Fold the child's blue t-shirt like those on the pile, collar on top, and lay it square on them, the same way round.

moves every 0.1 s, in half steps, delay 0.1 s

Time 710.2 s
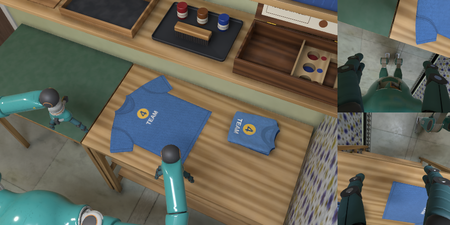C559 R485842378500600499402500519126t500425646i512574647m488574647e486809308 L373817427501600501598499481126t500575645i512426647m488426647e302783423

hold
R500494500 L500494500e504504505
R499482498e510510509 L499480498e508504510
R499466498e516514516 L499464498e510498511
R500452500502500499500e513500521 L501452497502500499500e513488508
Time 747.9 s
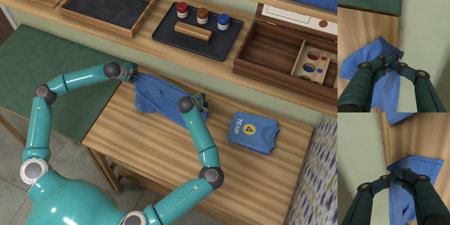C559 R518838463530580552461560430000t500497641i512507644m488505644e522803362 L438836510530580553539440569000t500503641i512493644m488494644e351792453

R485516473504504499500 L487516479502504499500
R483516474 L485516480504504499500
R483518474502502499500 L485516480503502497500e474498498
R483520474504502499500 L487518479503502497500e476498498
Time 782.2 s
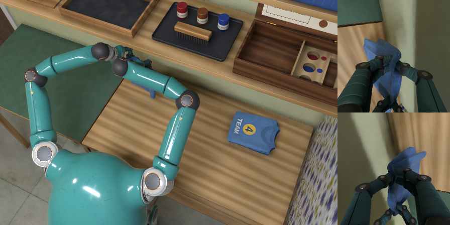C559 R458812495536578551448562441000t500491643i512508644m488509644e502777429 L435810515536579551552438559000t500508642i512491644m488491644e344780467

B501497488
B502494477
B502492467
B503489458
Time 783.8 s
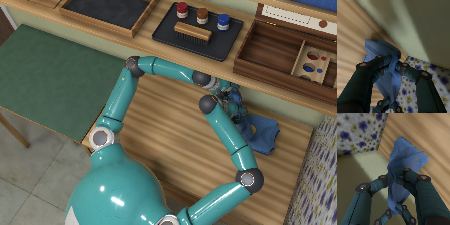C559 R559812425559579517422562487000t500492642i512508644m488509644e551777351 L554810456559579517578439513000t500508642i512491644m488491644e448780476

B504484440
B504486447
Rm500475486 B503489455
B502491465
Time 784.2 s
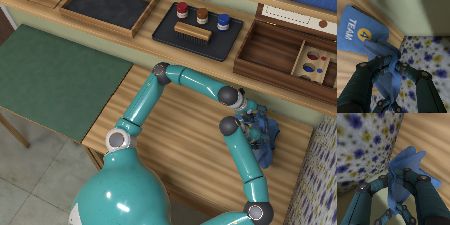C559 R577812394562579506421562502000t500492642i512508644m488509644e555777319 L578810425561579505579439498000t500507642i512491644m488491644e482780464

B502493475
B502496484
hold
hold
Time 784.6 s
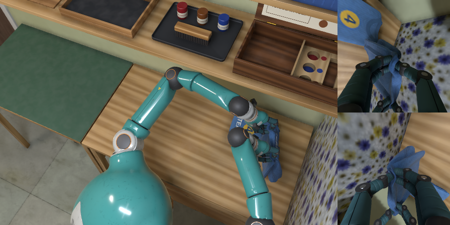C559 R581812385562579502422562506000t500492642i512508644m488509644e555777311 L584810416562579502579438493000t500507642i512491644m488491644e490780460

hold
hold
hold
hold
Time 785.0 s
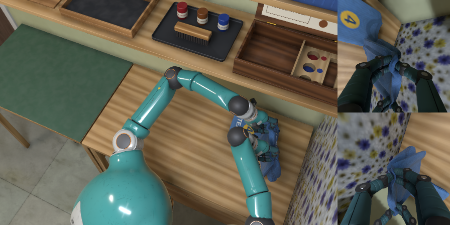C559 R581812386562578502422562506000t500492642i512508644m488509644e555777312 L583810416562579502578438494000t500507642i512491644m488491644e490780460

hold
hold
hold
hold
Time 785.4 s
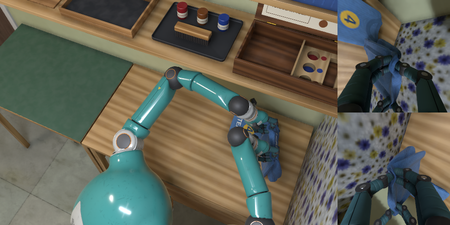C559 R581812386562578502422562506000t500492642i512508644m488509644e555777312 L583810416562579502578438494000t500507642i512491644m488491644e490780460

hold
hold
hold
hold
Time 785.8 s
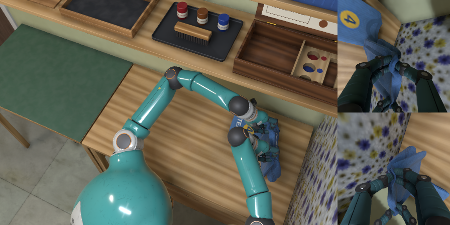C559 R581812386562578502422562506000t500492642i512508644m488509644e555777312 L583810416562579502578438494000t500507642i512491644m488491644e490780460

hold
hold
R508500504 L508500504
R513500508502502499500 L518500509502502499500
R518500511502504499500 L525502511501504497500
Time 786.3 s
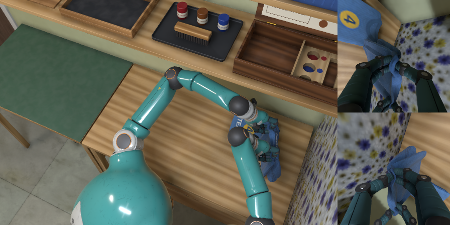C559 R582812386562578502422562507000t500492642i512508644m488509644e555777312 L585810417562578502578438493000t500507642i512491644m488491644e491780460

R521500512501504497500 L525502513501504497500
R522500516503504497500 L526500515503504497500
R523500518504504499500 L530498513503504497500
R525500517504504499500 L531500517503504497500
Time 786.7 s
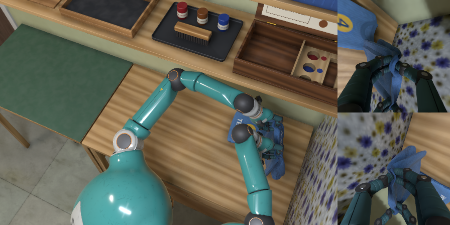C559 R586812389563578501423563509000t500492642i512508644m488509644e555778315 L590810419563578501577437490000t500507642i512491644m488491644e492782459

R525500519503504497500 L532502519503504497500
R524500521503504497500 L532502521503504497500
R525500523503506497500 L533500523503506497500
R525502525503506497500 L533500523
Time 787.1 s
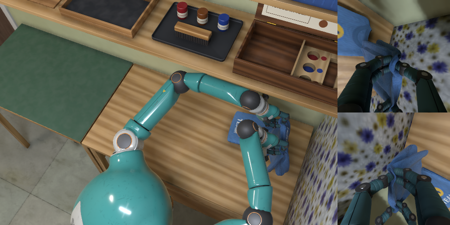C559 R592812393564577501424563513000t500492642i512508644m488509644e554779319 L597810423565576501576436487000t500507642i512491644m488491644e495783457

R525502525503504497500 L533502523503504497500
R523502526503504497500 L534504525503506497500
R522500528503504497500 L532504525503506497500
R522500528503504497500 L529502528503504497500
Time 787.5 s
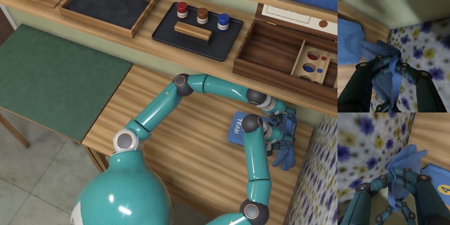C559 R598813399566575500426565518000t500492642i512508644m488509644e551781327 L605810429566575500574435482000t500507642i512491644m488491644e499786454

R521502531503504497500 L529502528503504497500
R522504533503506497500 L529504530503506497500
R523506537503506497500 L530506534503506497500
R521508537503504497500 L530510534503504497500
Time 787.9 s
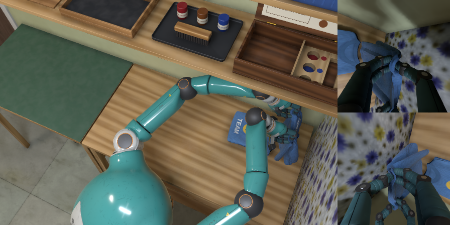C559 R602813405567574499428566522000t500492642i512508644m488509644e549783334 L611811435567574499572434478000t500507642i512491644m488491644e502788452

R518510536505504496500 L528512533503504497500
R514512529503504497500 L522512527503504497500
R511514521501504497500 L515514520
R506516513 L508516512501502497500i500525486
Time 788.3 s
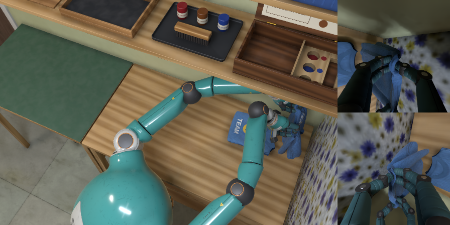C559 R607816414568573498430567526000t500492642i512508644m488509644e542787346 L617814443569573498570433475000t500507642i512491644m488491644e506792448

R503518508 L504518507
R499522504i500476487 L499522504
R497526503 L497526503
R497526503 L497526503
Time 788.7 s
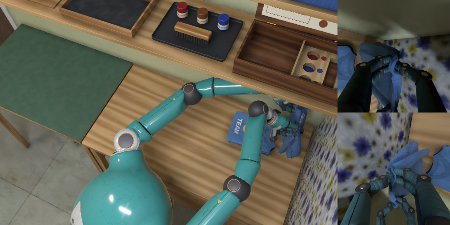C559 R607820415569572498430567526000t500492642i512508644m488509644e542789347 L618817444569572498569433474000t500507642i512491644m488491644e505794450

R497522503 L496522501
R498512501 L497512503
hold
L500500500
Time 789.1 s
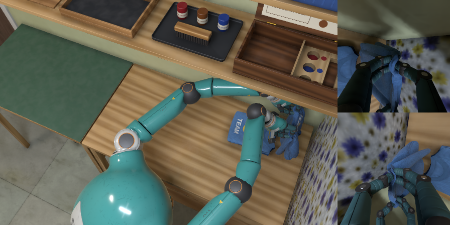C559 R607824416569572498430567526000t500492642i512508644m488509644e543791347 L617822445569572498569433474000t500507642i512491644m488491644e504796452

hold
hold
hold
hold
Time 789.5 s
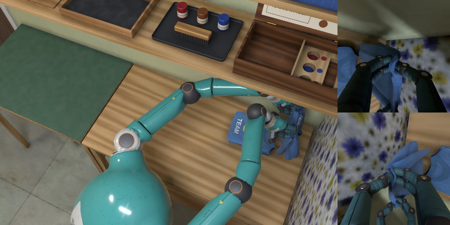C559 R607824416569572498430567526000t500492642i512508644m488509644e543791347 L617822445569572498569433474000t500507642i512491644m488491644e504796452

hold
hold
hold
hold
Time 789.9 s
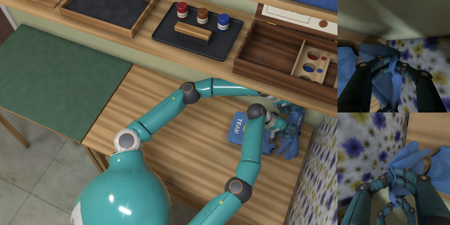C559 R607824416569572498430567526000t500492642i512508644m488509644e543791347 L617822445569572498569433474000t500507642i512491644m488491644e504796452

hold
hold
hold
hold
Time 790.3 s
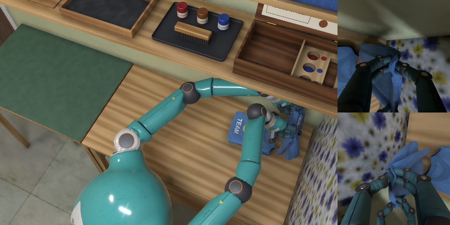C559 R607824416569572498430567526000t500492642i512508644m488509644e543791347 L617822445569572498569433474000t500507642i512491644m488491644e504796452

hold
hold
hold
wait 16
R492500501 L491500499497502503500
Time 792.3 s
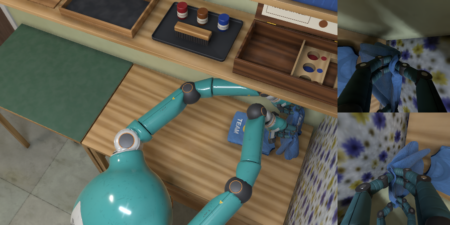C559 R607824416569572498430567526000t500492642i512508644m488509644e543791347 L617822445569572498569433474000t500507642i512491644m488491644e504796452

R483502499 L483500499495506504500
R477502499 L479502501494508502500
R477504499 L477504501492508503500
R475504502 L474506504492506503500
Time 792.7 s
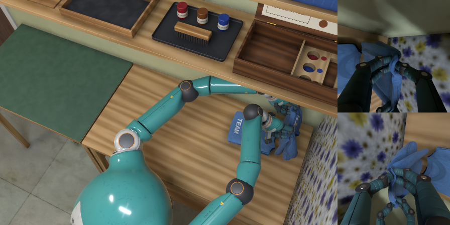C559 R603825416569572498430567526000t500492642i512508644m488509644e544790345 L614822445568573493569433474000t500507642i512491644m488491644e502796455

R474506504 L473506507494506502500
R471508508 L473508507494506502500
R470512510 L472512510
R470514510 L470514512496504501500
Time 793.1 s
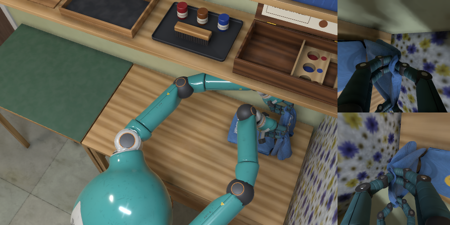C559 R596827417569572498430567526000t500492642i512508644m488509644e544790345 L607825446566574486569433474000t500507642i512491644m488491644e496798462

R470516510498502501500 L470514512496504501500
R470518512 L470518512
R471520514 L470518512498502501500e470498523
R472518511498502501500 L470518512496502501500e470500523
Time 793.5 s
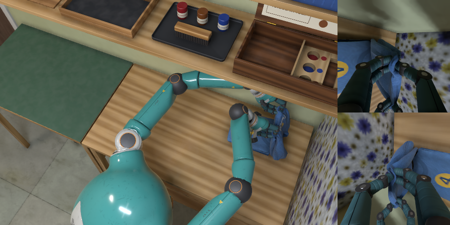C559 R590830419569573497430567526000t500492642i512508644m488509644e543791347 L601828448566574484569433474000t500507642i512491644m488491644e491799467

R470518512 L470518512
R470520512498502501500m500475486 L470522512499502503500
R470520512498502501500 L472518511498504501500
R472522511498502501500 L472522511
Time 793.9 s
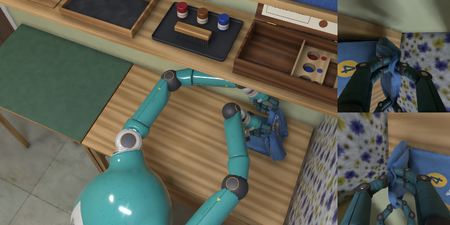C559 R584834422568573495431567526000t500492642i512508644m488509644e541793350 L595832451565574482570433474000t500507642i512491644m488491644e484800472

R475520513498502501500 L473520513
R475520513498502501500 L474520511498502501500
R474520511498502501500 L474520511
R478520510497502499500 L477518512
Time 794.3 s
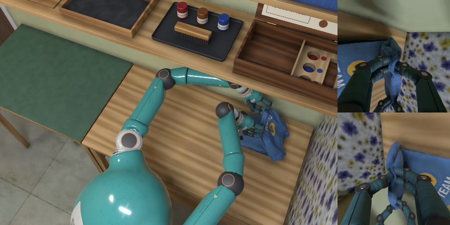C559 R577839425568573493431567526000t500492642i512508644m488509644e537796355 L588837454564574480569433474000t500507642i512491644m488491644e477802476

R480518509497502499500 L480518509499500498500
R480516509498502501500 L482518508
R482516508 L482516508
R485514507500502500500 L485512507500502500500
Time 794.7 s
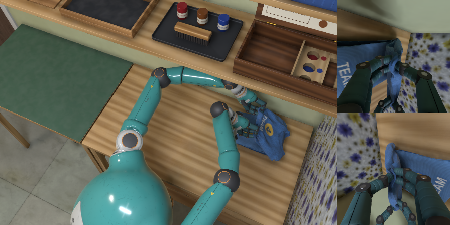C559 R573843427568573491431568525000t500492642i512508644m488509644e534798357 L584841456565573480569432475000t500507642i512491644m488491644e473803478

R487512506 L487512506
R493508504498502501500 L492508503
hold
L500500500
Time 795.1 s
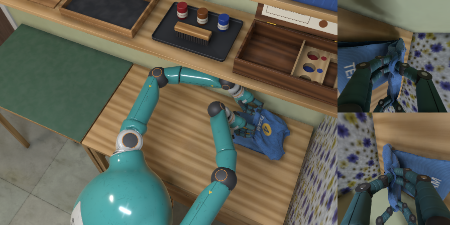C559 R571845428568573489431568526000t500492642i512508644m488509644e532799360 L582843457565573479569432474000t500507642i512491644m488491644e470804480

hold
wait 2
L500500500499500498500
R498502501 L498502501
R491506503 L493506504
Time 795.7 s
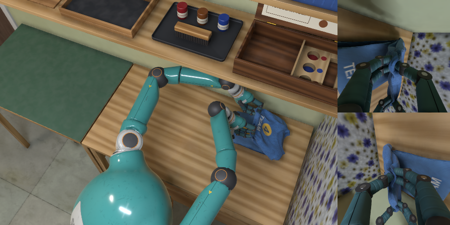C559 R571845428568573489431568526000t500492642i512508644m488509644e532799360 L582843457565573479568432474000t500507642i512491644m488491644e470804480

R485512507498502501500 L485510507
R482516508 L482514508
R480516509498504501500 L478516510499502503500
R476518510496504501500 L476518510
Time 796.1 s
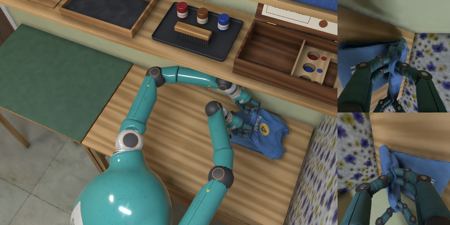C559 R567848429567573487431568526000t500492642i512508644m488509644e529802362 L578846458565573479569432474000t500507642i512491644m488491644e466805481

R477520512497504503500 L474520511
R475522513 L474522511
R472522511499502503500 L473522513501500502500
R472522511497504503500 L472522511499502504500
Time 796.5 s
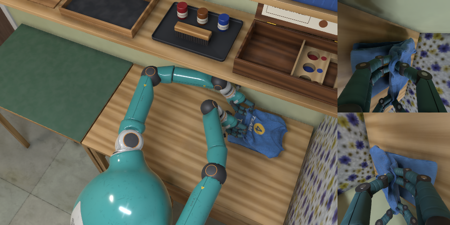C559 R562852432566574485431567526000t500492642i512508644m488509644e524804366 L573850461564574478569432474000t500507642i512491644m488491644e462805482

R473520513 L473520513
R473520513499502503500 L474520511
R476520510499502504500 L476520510501502502500
R478518510 L476518510499502504500
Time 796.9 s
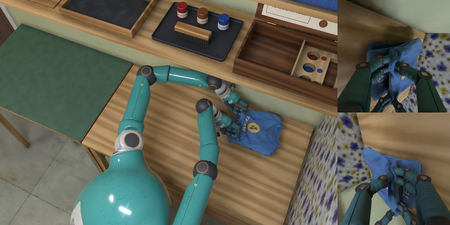C559 R556857435563575482429566526000t500492642i512508644m488509644e515809371 L566855463562575478570434473000t500507642i512491644m488491644e456806484

R480516509499502503500 L478516510499500504500
R482514508499502503500 L482514508501500504500
R485510507 L487512506
R492506503501500502500 L493506504
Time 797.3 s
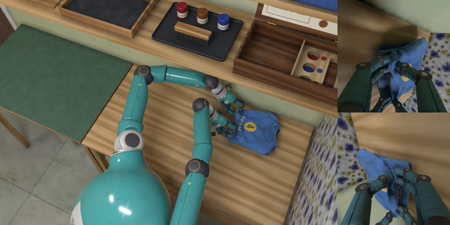C559 R552860436562576481429565527000t500492642i512508644m488508644e509811373 L563858465561576478571435473000t500507642i512491644m488491645e454806484

hold
R498502501
hold
hold
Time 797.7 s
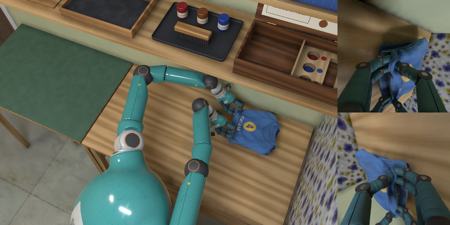C559 R551860436562576481428564527000t500492642i512508644m488508644e508811373 L562858465561576478571435473000t500507642i512491644m488491645e453806484

hold
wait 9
R497500503 L496500501501500502500
R495498504501500502500 L492498503
R491496505501500504500 L491498505501500504500
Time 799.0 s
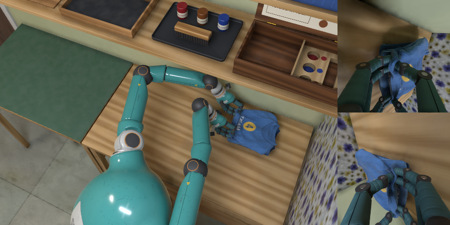C559 R551860437561577481428564527000t500492642i512508644m488508644e507811374 L562858466560577478572436473000t500507642i512491644m488491645e452805484

R494494502 L492498503
R496496501 L496498501
Lm500526486
hold
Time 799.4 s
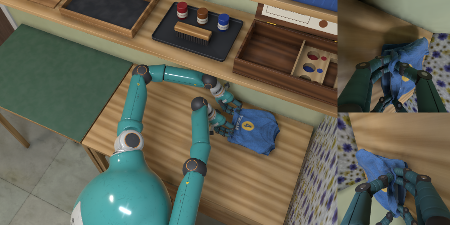C559 R550859437560578481427563527000t500492642i512508644m488508644e506811374 L560857466559578478573437473000t500507642i512491644m488491645e452805485

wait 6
R498500501501500502500t500528481i500477488m500477488 L500500500501500502500t500473482i500524488m500524487
R496500501501500504500t500516491i500488494m500488494 L498500501501500504500t500485492i500513494m500513493
R494500502502500506500t500499501i500502501m500502501 L494498502502500506500t500502501i500499500m500499500
R494500502502500506500t500489503i500509502m500509502 L494498502502502506500t500511504i500492502m500492502
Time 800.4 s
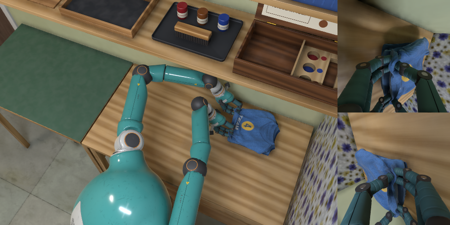C559 R549859437559579482426562528000t500492642i512508644m488509644e507810374 L560857466558579479574439473000t500508642i512491645m488490645e452805484

R494498502502500506500t500487503i500511502m500511502 L495498504502502506500t500514504i500490502m500490502
R494498502503500508500t500488503i500510502 L494498502503500508500t500513503i500490502m500491501
R494498502503500508500t500492501i500507501m500506501 L494498502503498508500t500509501i500493501m500493500
R494498502503500508500m500504500 L494498502503500508500t500503500
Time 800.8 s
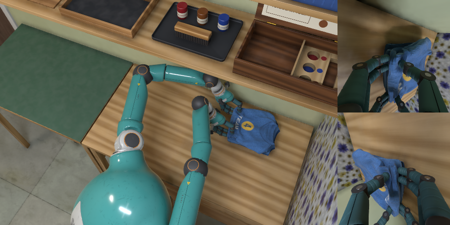C559 R548859438555582483423557529022t500479646i512519647m488519646e508809373 L559857467553582480577443471023t500521646i512481647m488481647e453804484

R495498504503500508500i500503500m500504500 L495498504502500506500t500502500i500497500m500497500
R497498503504500505500t500498500i500503500m500504500 L497498503502500506500t500503499i500496499m500496500
R496498501503500503500t500497500i500504500m500504500 L496500501504500505500
R498500501501500504500 L497500499503500503500t500502500i500497500
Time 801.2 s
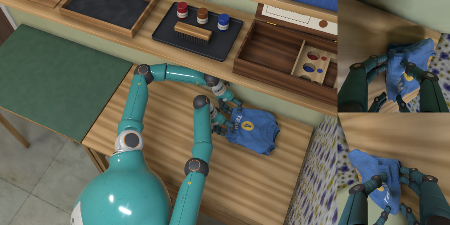C559 R547859438551585485421553530029t500476646i512522647m488523647e509809373 L558857467550585481579447471030t500524646i512477647m488477646e454804484

L497498499t500501500
hold
hold
hold
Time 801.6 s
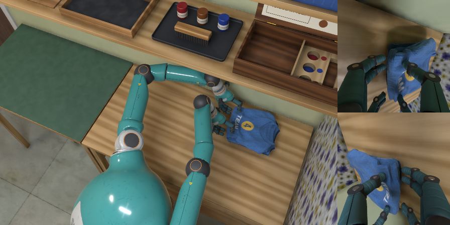C559 R546859438550585485420552530034t500474646i512525647m488525647e509808373 L557857467549586482580448470034t500526645i512475647m488475646e454803484

R497492499t500497500i500503500m500503500 L498496501t500503500i500497500m500497500
R496484499t500496500 L498490501t500504500i500496500m500495500
R497478499t500494500i500505500m500505500 L498484501t500506500i500495500m500494500
R497476499t500497500i500503500m500503500 L499482503t500504500m500496500
